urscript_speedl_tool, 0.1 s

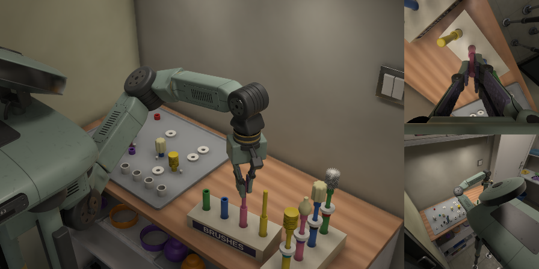R 90 820 959, 0 100 0, -97 0 -24, 7. Base. Camera 993, -1 57 82, 100 2 0

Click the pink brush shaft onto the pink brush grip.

speedl(in_tool([0.000, 0.000, 0.000, 0.00, 0.00, 0.00]), a=5)
rq_move(201)
set_base([0.000, 0.000, 0.00])
